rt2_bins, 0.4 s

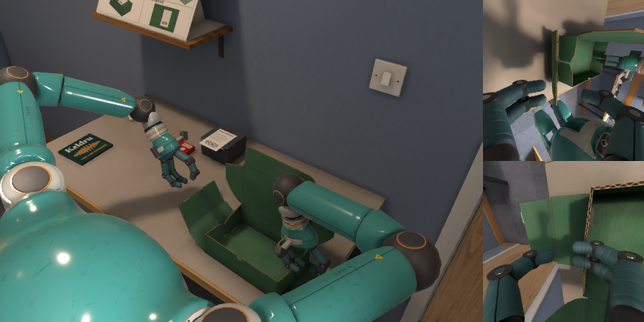R 467 -151 64, 1 -31 -95, 0 95 -31, 25, tips 0 -22 129, 12 20 131, -12 20 131. L 455 228 144, 0 -69 -72, -1 -72 69, 48, tips 0 33 129, 12 -32 131, -12 -32 131. Base. Camera -128 -407 871, 63 49 -61, 63 -78 2

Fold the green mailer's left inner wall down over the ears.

0 128 128 128 128 128 128 189 128 128 128 128 128 128 128 128 128 126 158 76 90 128 129 158 128 128 128 128 128 128 128 128 128 128 128 128
